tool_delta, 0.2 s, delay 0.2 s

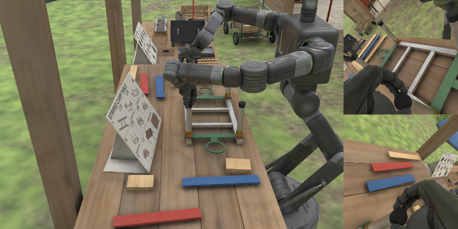R 69 717 1692, -1 100 1, -68 -2 73, 21, tips 14 28 124, 25 64 125, 7 65 125, -10 43 56, -22 41 51. L 65 717 1311, 1 100 2, -50 2 -87, 21, tips 16 -30 124, 24 -66 125, 7 -66 125, -10 -43 56, -22 -42 50. Base. Camera 1717, -1 51 86, 100 1 0

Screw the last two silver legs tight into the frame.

R499501499500500528486t504529489i497486495m499486494r500500500l501500500 L500500498499501528485t502472489i497515495m499515494r500501500l501500501 B500500500
